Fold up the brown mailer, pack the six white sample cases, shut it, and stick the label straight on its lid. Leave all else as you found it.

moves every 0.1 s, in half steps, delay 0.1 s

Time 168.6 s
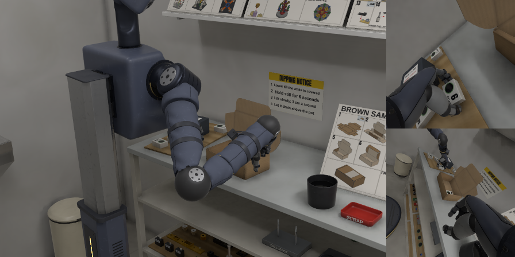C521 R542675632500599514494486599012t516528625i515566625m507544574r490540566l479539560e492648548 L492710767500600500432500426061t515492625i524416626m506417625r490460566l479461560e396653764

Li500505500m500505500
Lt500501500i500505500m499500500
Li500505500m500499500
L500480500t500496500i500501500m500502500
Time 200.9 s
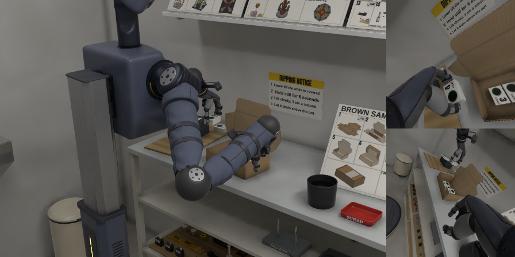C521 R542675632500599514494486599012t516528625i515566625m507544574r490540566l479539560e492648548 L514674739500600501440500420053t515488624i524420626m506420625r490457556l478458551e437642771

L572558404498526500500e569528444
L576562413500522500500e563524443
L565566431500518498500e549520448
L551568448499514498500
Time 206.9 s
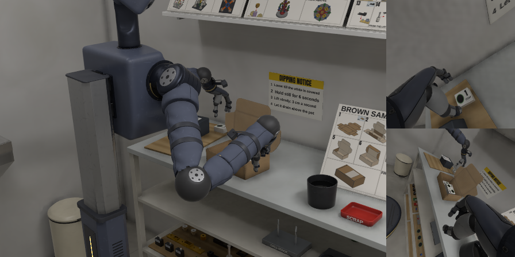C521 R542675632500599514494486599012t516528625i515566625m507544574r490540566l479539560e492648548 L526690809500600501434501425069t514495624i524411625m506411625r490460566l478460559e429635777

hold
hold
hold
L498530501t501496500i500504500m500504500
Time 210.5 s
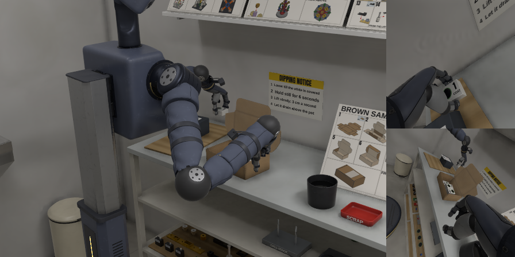C521 R542675632500599514494486599012t516528625i515566625m507544574r490540566l479539560e492648548 L523684798501600500431501427039t515481624i524428625m506427625r490460561l479460556e425635778

L440472381e454498506
L431486381r500499497l500499498e459504501
L438494379e474512496
L456498373e505522489
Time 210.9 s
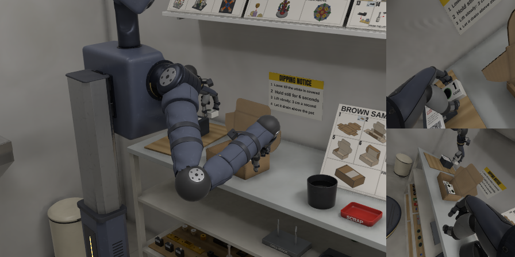C521 R542675632500599514494486599012t516528625i515566625m507544574r490540566l479539560e492648548 L509678772501600501430501429039t515482624i524428625m506428625r491459558l479460553e415635779

L485504369498502501500r499499499l500499498e544536479
L520512371500504502500e580546467
L549526378500508502500e599550455
L571540389500510502500r500499499e603546444
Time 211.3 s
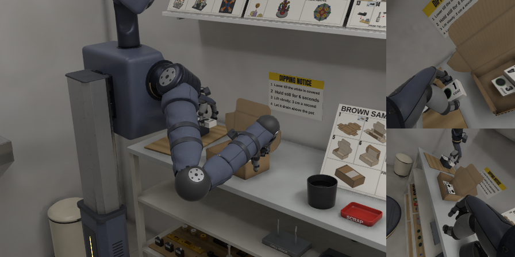C521 R542675632500599514494486599012t516528625i515566625m507544574r490540566l479539560e492648548 L509679744501600501428501430039t515482624i524428625m506428625r490458557l478459551e423642774

L575554409500510502500e590540441
L566562427498508500500e568532446
L546568451498506500500
L522572478
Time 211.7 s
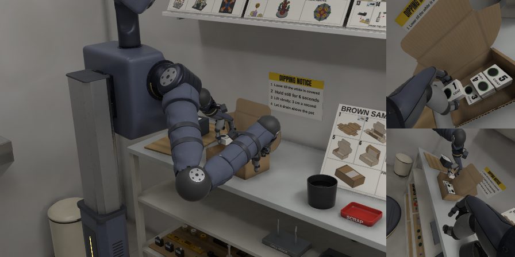C521 R542676631500599514494486599012t516528625i515566625m507544574r490540566l479539560e492648548 L525692725500600500424500435039t515482624i524428625m506428625r490458556l478458551e443651762

L505566495
L498550501
L498528501
L500512502
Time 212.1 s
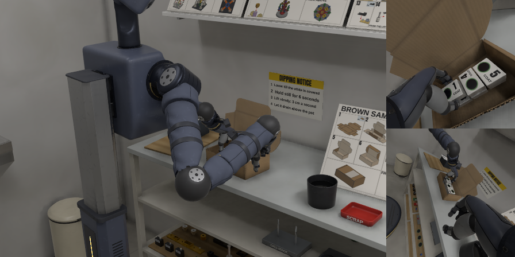C521 R542675632500599514494486599012t516528625i515566625m507544574r490540566l479539560e492648548 L526704724499600500423500436039t515482624i524428625m506428625r490458556l478458551e443656758

hold
hold
hold
Lt501491499i500505500m500505499
Lt501500500i500501500m500501500
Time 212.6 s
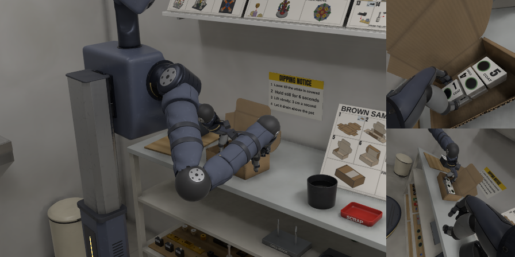C521 R542675632500599514494486599012t516528625i515566625m507544574r490540566l479539560e492648548 L527705724500600500423500436039t515482624i524428625m506428625r490458556l478458551e443656757

Lt500501500i500498500m500499500
Lt500502500i500497500m500497500
Lt500503500i500496500m500496500
Lt499506500i500493500m500492500r500501502l500501501
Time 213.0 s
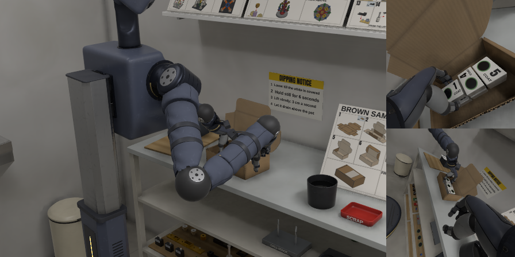C521 R542675632500599514494486599012t516528625i515566625m507544574r490540566l479539560e492648548 L527705724500600500423500436044t516484625i524425626m507425626r490458556l478458551e443656757

Lt499504500r500503503l501503503
Lr500501506l501502505
Lr500501504
Lr500500503l500500502
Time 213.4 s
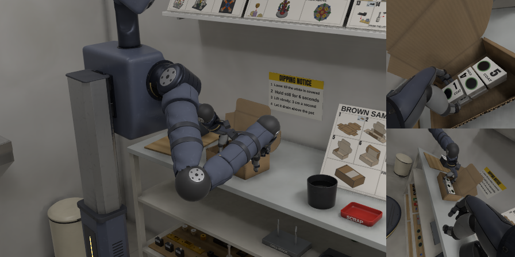C521 R542675632500599514494486599012t516528625i515566625m507544574r490540566l479539560e492648548 L527705724500600500423500436055t515489625i524419626m507418626r490460561l479461555e443656757

R511500513506514508500 L500480500r500500502l500499503
R530502538518540521500 L500442500r500500502e513480513
R542504557524558528500 L490422508497494493500r500500502l500500502e501476523
R545504562526564531500 L474428523492484484500r500500502l500500501
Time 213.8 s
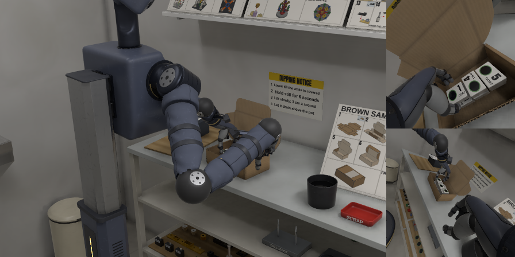C521 R546676637493597523515478596012t516528625i515566625m507544574r490540566l479539560e492651550 L526696724501600500424501435056t515489625i524419626m507418626r490460564l479460558e444654759

R543502561528564531500 L455444541485470470500r500500502
R541500561528564531500 L441458558477456458500l501500501
R541502561528564531500e474566574 L439468568474448453500e378508521
R541504561528566531500e468572593 L444474571475446451500e384504512
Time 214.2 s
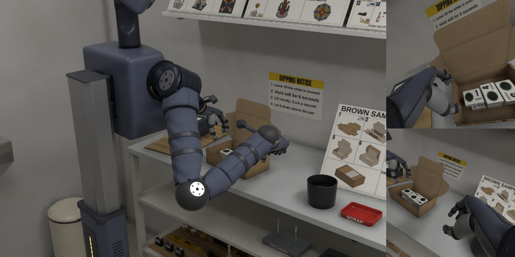C521 R556676652487588546563472572012t516528625i515566625m507544574r490540566l479539560e491661560 L517685734528596491445508417056t515489625i524419626m507418626r490460566l479460559e429654765

R543504563528566531500e466572611 L456480572475446451500e393504502
R543504563528564531500e464568627 L468484575475446451500e409504493
R541504563526564531500e473550615 L479486581475446451500e427504487
R539506563526564531500e487532598 L490490586473446448500e446510483
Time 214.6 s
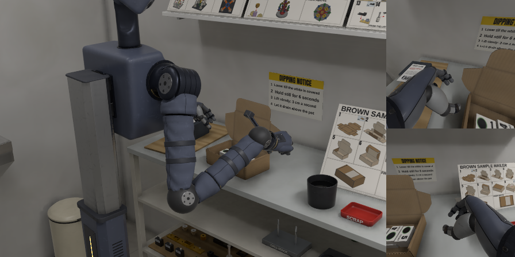C521 R565677667494573568594481528012t516528625i515566625m507544574r490540566l479539560e484677583 L510679750565576493485504401056t515489625i524419626m507418626r490460566l479461559e406655765

R541504563526566531500e494526595 L497494567481458461500
R540504565528566531500e501520603 L501498531492480482500
R529502550521550523500e503512583 L503498507
R513500524510524511500e501504539
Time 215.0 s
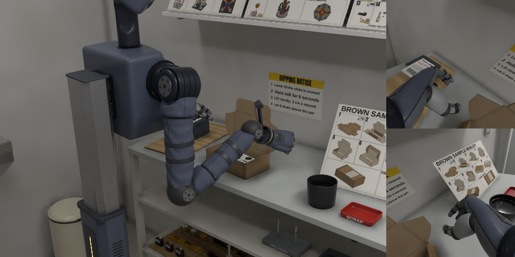C521 R574677681514559579598504479012t516528625i515566625m507544574r490540566l479539560e482683604 L509677762581558503509493401056t515489625i524419626m507418626r490460566l479461559e398656762

R503500503501506502500e500500510
Re500500502
hold
hold
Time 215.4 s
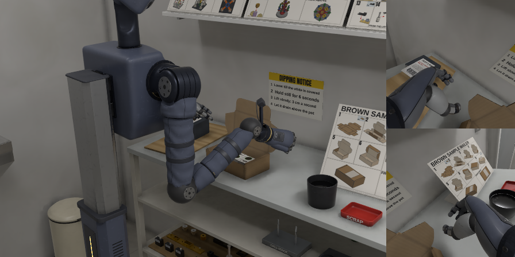C521 R575677682517558579596507474012t516528625i515566625m507544574r490540566l479539560e482683610 L509677761581559503509493401056t515489625i524419626m507418626r490460566l479461559e398656762

hold
R501500502
hold
hold
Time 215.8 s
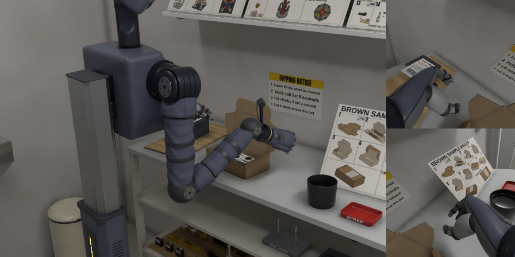C521 R575677683517558579596507474012t516528625i515566625m507544574r490540566l479539560e483683610 L509677762581559503509493401056t515489625i524419626m507418626r490460566l479461559e398657762

hold
Li500499500
Lt500502501i500496501m500499500r500500501
Lt500509501i499488501m499493501r500502512l501502505
Lt500517499i498485500m498484500r498488541l500500525
Lt500519498i497481498m498480500r497454553l497478545
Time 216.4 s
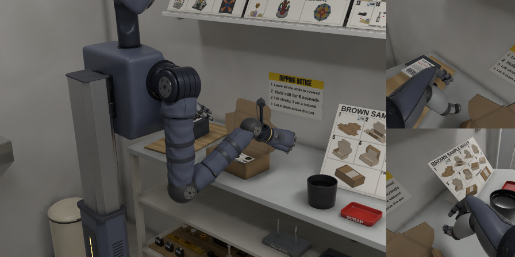C521 R575677683517558579596507474012t516528625i515566625m507544574r490540566l479539560e483683610 L509677762581559503509493401063t515492625i524413627m506416626r490461569l479461561e398657762

Lt500515498m498484499r497436539l492442538
Lm499491499r499447513l492438516
Lr501478500l496459497
Lr500491498l500485494
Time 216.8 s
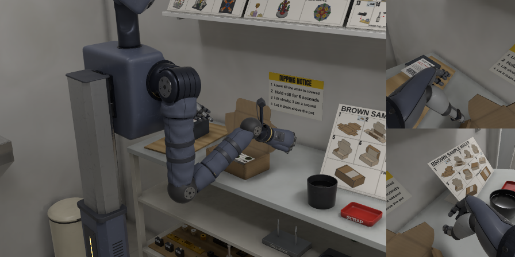C521 R575677683517558579596507474012t516528625i515566625m507544574r490540566l479539560e483683610 L509677762581559503509493401096t515511623i521395624m504395626r487403623l473411608e398657762

Ll500495497
hold
Rt499497500i500504501m499500503
Rt499487501i500516502m499502517r500498509l500499501
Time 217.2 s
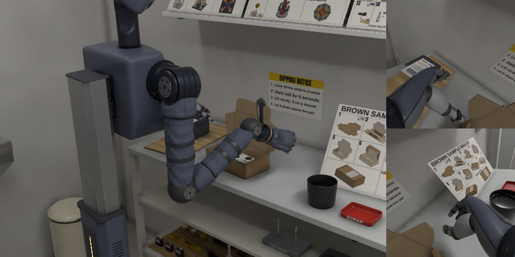C521 R575677683517558579596507474012t516528625i515566625m507544574r490540566l479539560e483683610 L509677762581559503509493401096t515512623i521394624m504394625r487394621l472398603e398657762

Rt499473501i501525501m497522540r498507535l501499521
Rt500467498i502531498m497544544r496538553l498517543
Rt501473497i506524497m499553531r496563542l493553543
Ri505513497m500536512r498551519l491562520
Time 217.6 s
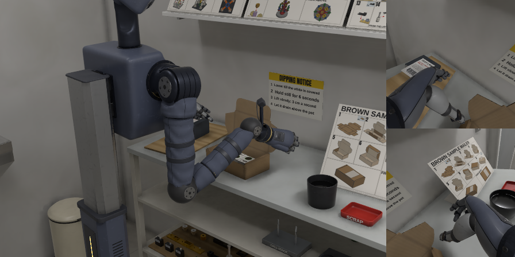C521 R575677683517558579596507474047t514508627i516587627m504554606r490541591l480536573e483683610 L509677762581559503509493401096t515512623i521394624m504394625r487394621l472398603e398657762

Rm501521501r502531501l495541500
Rm500511499r501513498l500516495
Rl501506497
Rl501505497
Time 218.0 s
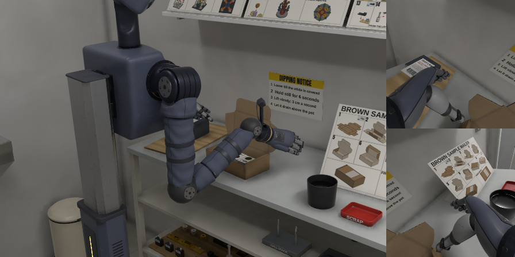C521 R575677683517558579596507474096t515488623i521602625m504604626r487604622l471599605e483683610 L509677762581559503509493401096t515512623i521394624m504394625r487394621l472398603e398657762

hold
hold
Rl499504498
hold
hold
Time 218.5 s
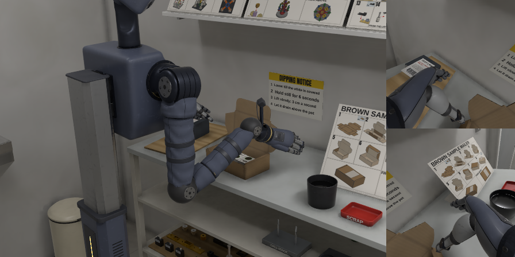C521 R575677683517558579596507474096t516487623i521602626m504607625r487607621l473603603e483683610 L509677762581559503509493401096t515512623i521394624m504394625r487394621l472398603e398657762

hold
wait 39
R518502512t499513502i500495500m500492500r500492500l500495503e526500496 L517504514500500498500t500488501i500512501m500508500r500509500l500507503
R535508525502500499500t499517502i500491500m500488500r500487500l500491505e549498493 L534508529t500483501i500516501m500512500r500513500l500511505
R544510531t500515501m500488500r500487500l500491505e555496492 L544510533500502498500t500485501i500514501m500512500r500513500l500511505
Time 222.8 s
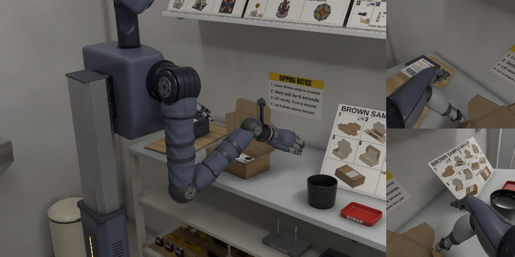C521 R576677684517558579596507474096t515490624i521600626m504605625r487605621l472604603e485683610 L510677763581558504509493401096t515509624i521398625m504396625r487396621l472400605e399657762

R544512533500502498500t500510500i500495498m500488500r500487500l501490504e556496497 L546512531t500489500i500510500m500512500r500513500l500506502
R539510536t500502500i500493499m500489500r500494500l501490503e555494501 L545512529i500505500m500511500r500506500l500503500
R531510536t500504500i500496500m500495500r500495500l500494501e550492506 L540510524i500504500m500505500r500505500
R518506521i500495500m500496500r500497500 L523506514i501500500m500499500
